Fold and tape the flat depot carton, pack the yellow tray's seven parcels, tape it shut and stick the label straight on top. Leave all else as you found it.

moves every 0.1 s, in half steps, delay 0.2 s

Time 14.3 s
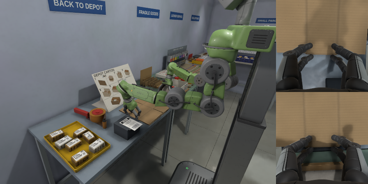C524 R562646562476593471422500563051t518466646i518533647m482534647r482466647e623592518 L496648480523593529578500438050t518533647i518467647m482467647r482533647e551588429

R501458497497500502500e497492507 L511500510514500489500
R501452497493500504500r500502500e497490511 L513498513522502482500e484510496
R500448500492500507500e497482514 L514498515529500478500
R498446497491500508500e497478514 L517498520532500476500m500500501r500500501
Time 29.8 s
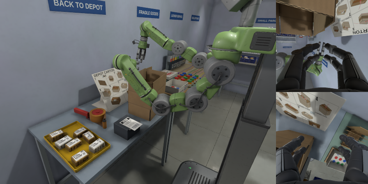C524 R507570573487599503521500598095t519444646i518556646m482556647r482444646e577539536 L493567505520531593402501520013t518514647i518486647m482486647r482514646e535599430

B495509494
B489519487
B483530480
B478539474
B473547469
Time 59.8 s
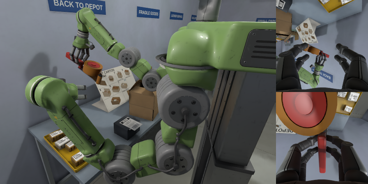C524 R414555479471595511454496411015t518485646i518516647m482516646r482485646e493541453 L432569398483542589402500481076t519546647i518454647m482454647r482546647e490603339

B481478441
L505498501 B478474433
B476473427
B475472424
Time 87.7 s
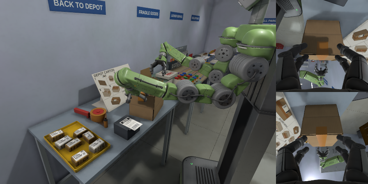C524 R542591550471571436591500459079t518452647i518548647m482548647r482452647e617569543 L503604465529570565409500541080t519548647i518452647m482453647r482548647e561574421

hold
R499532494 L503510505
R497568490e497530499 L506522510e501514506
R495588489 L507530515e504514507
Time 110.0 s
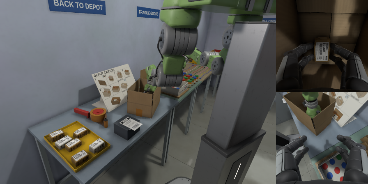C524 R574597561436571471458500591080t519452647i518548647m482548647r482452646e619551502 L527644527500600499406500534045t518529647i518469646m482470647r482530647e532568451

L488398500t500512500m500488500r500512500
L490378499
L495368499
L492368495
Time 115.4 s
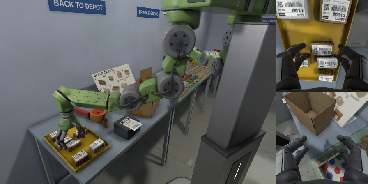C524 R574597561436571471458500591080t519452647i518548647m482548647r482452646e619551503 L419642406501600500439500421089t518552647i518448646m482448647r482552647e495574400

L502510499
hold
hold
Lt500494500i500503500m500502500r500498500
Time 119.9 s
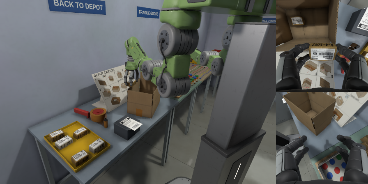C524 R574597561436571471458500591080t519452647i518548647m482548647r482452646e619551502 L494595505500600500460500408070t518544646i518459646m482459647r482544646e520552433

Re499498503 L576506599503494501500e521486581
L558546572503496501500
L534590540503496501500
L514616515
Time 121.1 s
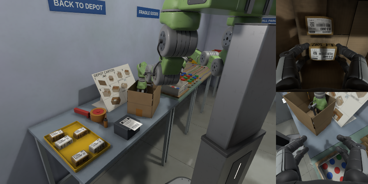C524 R574597562435571471458500591080t519452647i518548647m482548647r482452646e619551502 L511642531500600499466499406070t518544646i518459646m482459647r482544646e525564456

L499504494
hold
hold
hold
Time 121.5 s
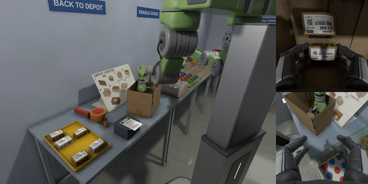C524 R574597561436571471458500591080t519452647i518548647m482548647r482452646e619551502 L510646531500600500466500406070t518544646i518459646m482459647r482544646e524565457

hold
hold
L499498494
hold
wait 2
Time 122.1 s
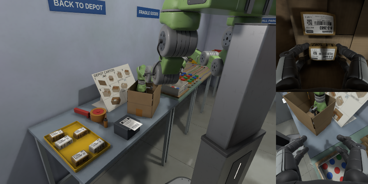C524 R574597561436570470458500591080t519452647i518548647m482548647r482452646e619551502 L510646531500600500466500406070t518544646i518459646m482459647r482544646e524565456

L499500498t500494500i500510499m500510499r500489499
Lt500498500i500503500m500503500r500496500
Lt500501500i500499500m500499500r500501500
L500498496t500501500i500499500m500499500r500501500
L500494496t500502500i500498500m500498500r500502500
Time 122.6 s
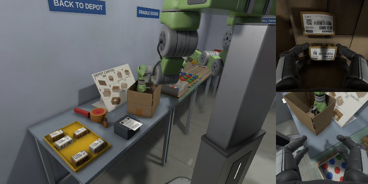C524 R574597561435570471458500591080t519452647i518548647m482548647r482452646e619551502 L510646531500600500466500406071t518545647i518458646m482458647r482545646e524565456

L500484496t500502500i500498500m500498500r500502500
L501458497505500501500t500505500i500493500m500493500r500505500
L500430496511500503500
L500402496514500503500t500502500r500503500
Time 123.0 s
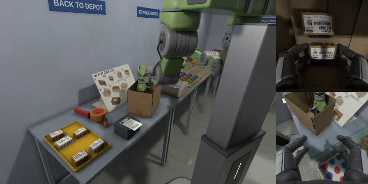C524 R574597562436571470458500591080t519452647i518548647m482548647r482452646e619551502 L510643531500600501466501406076t518547647i518456646m482456647r482547646e524565456

L500380496513500502500r500501500
L500370496504500500500e499464498
L496372498495500499500e494446525
L483378499486496497500
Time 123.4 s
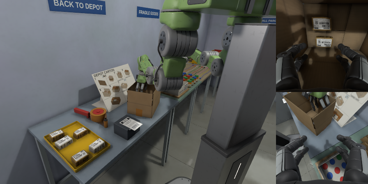C524 R574597561435570470458500591080t519452647i518548647m482548647r482452646e619551502 L510622530498599510466509406085t518550647i518450646m482450647r482551646e526564448

L466392495481488495500
L434434479485476495500
L403474463492464498500
L393498443495460499500
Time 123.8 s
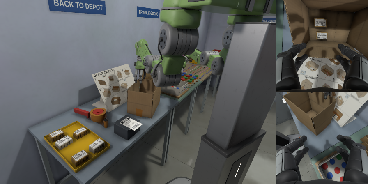C524 R574597562436570470458500591080t519452647i518548647m482548647r482452646e619550502 L505598530500600501472501404085t518550647i518450646m482450647r482551646e523550454

L396498430496464498500
L405500420496466498500
L412498413497468499500
L420498406497470499500
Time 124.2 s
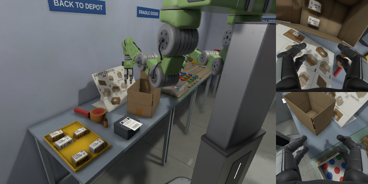C524 R574597561436571471458500591080t519452647i518548647m482548647r482452646e619550502 L483597518502600498499498400085t518550647i518450646m482450647r482551646e514546450

L425498400497472499500e473512448
L429500395497472499500e476514449
L434502391496472498500
L440502386496474498500
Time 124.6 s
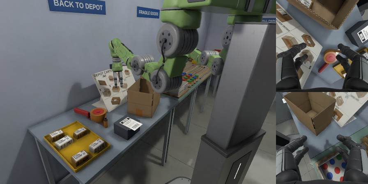C524 R574597561435570470458500591080t519452647i518548647m482548647r482452646e619550502 L466597498504600497521496402085t518550647i518450646m482450647r482551646e508548439

L447504385497474499500
L450504383497474499500
L454504383498476497500e495514449
Re499502503 L462510380498476497500e497524453
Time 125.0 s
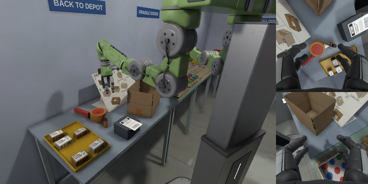C524 R574597561436571470458500591080t519452647i518548647m482548647r482452646e619550502 L453598474506600497541495409085t518550647i518450646m482450647r482551646e505549426

L469516379497476499500
L477522381497476499500
L485530378496476498500
L495538379498476497500
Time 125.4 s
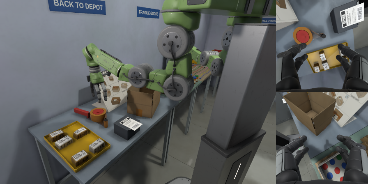C524 R574597561436571471458500591080t519452647i518548647m482548647r482452646e619550502 L445600449508600498556493417085t518550647i518450646m482450647r482551646e506553414

L503546381499476498500
L512552385497476499500
L521558392497478499500
L524570401499480498500
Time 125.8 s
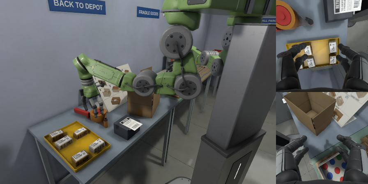C524 R574597561436571470458500591080t519452647i518548647m482548647r482452646e619550503 L444609424510599499570492429085t518550647i518450646m482450647r482551646e510558404

L524578415499482498500
L514580447497490499500
L507574477497496499500
L500544496
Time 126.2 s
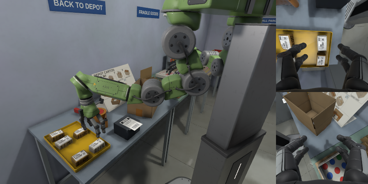C524 R574597561436571471458500591080t519452647i518548647m482548647r482452646e619550503 L449625404512599500579490440085t518550647i518450646m482450647r482551646e517567398

hold
hold
hold
hold
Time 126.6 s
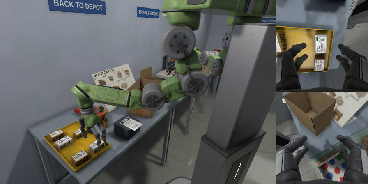C524 R574597561436571471458500591080t519452647i518548647m482548647r482452646e619550503 L449633403512599499580490440085t518550647i518450646m482450647r482551646e518571398

hold
L502500499
L503500501
hold
hold
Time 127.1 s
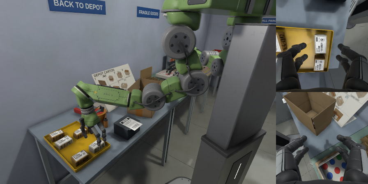C524 R574597561436571471458500591080t519452647i518548647m482548647r482452646e619550503 L449632403512599499580490440085t518550647i518450646m482450647r482551646e518571398

hold
L503512501t500494500i500506500m500506500r500494500
L507524503500498500500t500489500i500511500m500511500r500488500
L507530503t500496500i500505500m500505500r500495500
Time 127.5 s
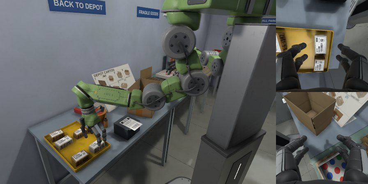C524 R574597561436571471458500591080t519452647i518548647m482548647r482452646e619550503 L449633403512599499580490440085t518550647i518450646m482450647r482551646e518571398

L503530501t500502500
L500536500t500502500i500504500m500504500r500496500
L501540497t500499500i500504500m500504500
L501534497t500496500r500496500
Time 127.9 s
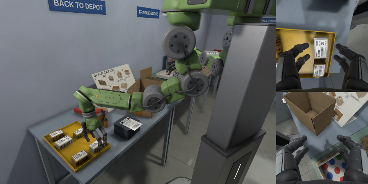C524 R574597561436571471458500591080t519452647i518548647m482548647r482452646e619550503 L450639404512599499580490441073t518545647i518457646m482457647r482544646e519574398

L501524497t500495500
L502512499t500499500i500503500m500502500r500498500
Lt500495499i500508499m500508499r500492499
Lt500498500i500500501m500501500r500501500
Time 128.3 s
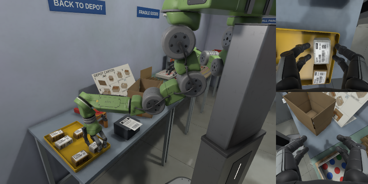C524 R574597561436571471458500591080t519452647i518548647m482548647r482452646e619550503 L450646404512599499580490441065t518541647i518460646m482460647r482538646e519576398

Lt500498500i500498500m500498500
Lt500498501i500502501m500502501r500498501
Lt500495500i500505500m500505500r500495501
Lt500495500m500505500
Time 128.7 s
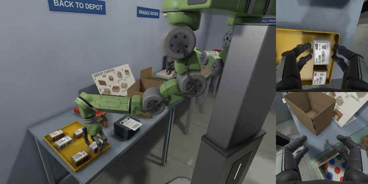C524 R574597561436571471458500591080t519452647i518548647m482548647r482452646e619550503 L450646404512599499580490441061t518539646i518462647m482462646r482537646e519577398

Lt500495500i500505500m500505500r500495500
Lt500495500i500505500m500505500r500495500
Lt500495500i500505500m500505500r500494500
Lt500495500i500505500m500505500r500494500
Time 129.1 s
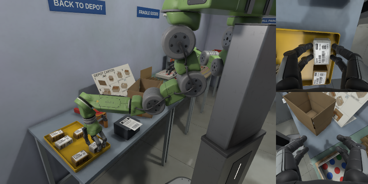C524 R574597561436571471458500591080t519452647i518548647m482548647r482452646e619550503 L450646404512599499580490441049t518533647i518468647m482468647r482531647e519577398

Lt500495500i500501500m500501500r500499500
Lt500497500i500505499m500505499r500495499
Lt500494498i500511497m500511497r500489497
Lt500491497i500516495m500516495r500484495
Li500515496m500515496r500485496
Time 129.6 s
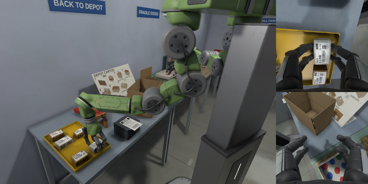C524 R574597561436571471458500591080t519452647i518548647m482548647r482452646e619550503 L450646404512599499580490441042t518529647i518471647m482471647r482529647e519577398

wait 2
L500468500
L499434505
L494408525501498502500
L487396548500496504500
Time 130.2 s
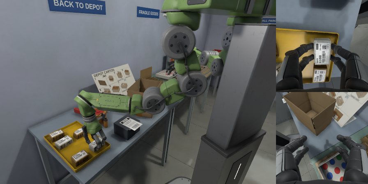C524 R574597561436571471458500591080t519452647i518548647m482548647r482452646e619550503 L450642404512599499580490441040t518528646i518472646m482472646r482528647e519576398

L481392565500496504500e477458516
L482398574502494503500e468470520
L484404582502494503500e466472525
L491410590501494502500
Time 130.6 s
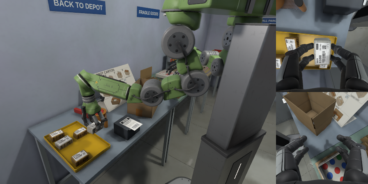C524 R574597561436571471458500591080t519452647i518548647m482548647r482452646e619550503 L447620415509600499582493443040t518528646i518472646m482472646r482528647e517567400

L504420598501494502500e471464534
L516430607503494501500e474474539
L528448612502494499500
L539462614501492497500e489472544
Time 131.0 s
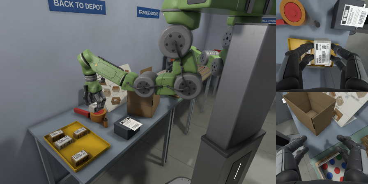C524 R574597561436571471458500591080t519452647i518548647m482548647r482452646e619550503 L446603435507600500585494447040t518528646i518472646m482472646r482528647e511560406

L551478614501492497500
L559484612501492497500
L567490607501492497500e509488541
L574492603502494496500e512496542
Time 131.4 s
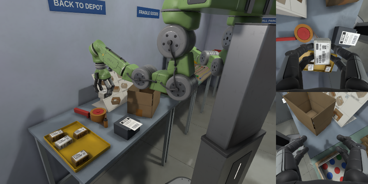C524 R574597561436571471458500591080t519452647i518548647m482548647r482452646e619550502 L455596460508600500587493451040t518528646i518472646m482472646r482528647e509555415

L583496595503494498500e517498539
L590498590502492499500e522498536
L598500581502492499500e524500532
L605500572503492498500e530500526
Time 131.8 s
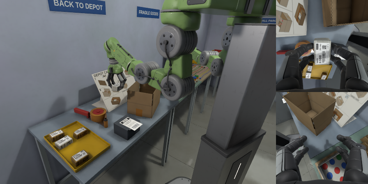C524 R574597561436571471458500591080t519452647i518548647m482548647r482452646e619550502 L472594482509600500589492456040t518528646i518472646m482472646r482528647e512553423

L612500558503492498500e536506518
Re499500503 L618500543501492497500e538514512
L621498522501492497500
L618506506502492496500
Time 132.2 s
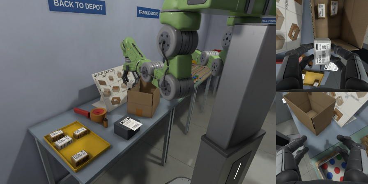C524 R574597561436571471458500591080t519452647i518548647m482548647r482452646e619550502 L495595497510600501592492461040t518528646i518472646m482472646r482528647e519553428

L587546496
L547594493501498497500
L516620495
L501624497
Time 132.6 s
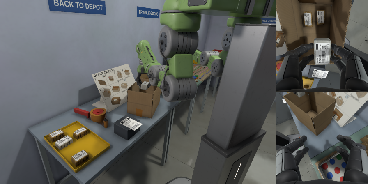C524 R574597561435570470458500591080t519452647i518548647m482548647r482452646e619550502 L516601499511599502593491465040t518528646i518472646m482472646r482528647e528557425

L496622498
L498618497
L498604497
L497590495
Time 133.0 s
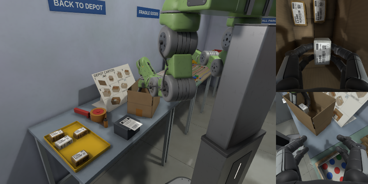C524 R574597562436571471458500591080t519452647i518548647m482548647r482452646e619550503 L518627499512599501593489466040t518528646i518472646m482472646r482528647e529570423

L495564496
L497540495
L496516498
hold
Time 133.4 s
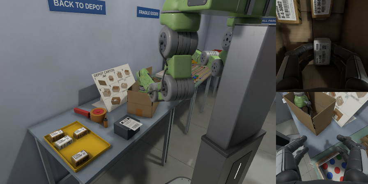C524 R574597561435571471458500591080t519452647i518548647m482548647r482452646e619550502 L517644498512599502593490465040t518528646i518472646m482472646r482528647e529577422

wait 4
L498500497
hold
L498500497
hold
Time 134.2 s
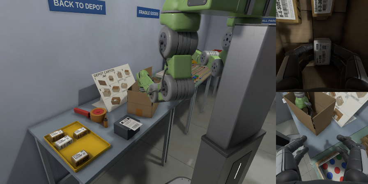C524 R574597561435570471458500591080t519452647i518548647m482548647r482452646e619550503 L517645498512599502593490465040t518528646i518472646m482472646r482528647e529578422

hold
Lt500496499i500507499m500507499r500493499
L498502497t500499500i500501500m500501500r500499500
Lt500501500i500499500m500499500r500501500
L500500496t500501500i500498500m500498500r500501500
L501494497t500502500i500498500m500498500r500501500
L499484498t500503500i500497500m500497500r500502500
L496460500t500508500i500492500m500492500r500509500
L491432501t500508500i500491500m500491500r500510500
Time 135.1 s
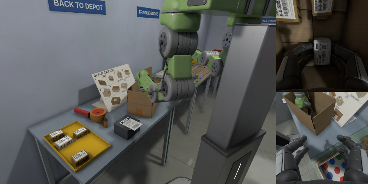C524 R574597561436571470458500591080t519452647i518548647m482548647r482452646e619550503 L517645498512599502593490465046t518531647i518470647m482469646r482530647e529578422

L489404502t500506500
L489386502
L493376500r500501500
Re499502503 L496374498e494442518
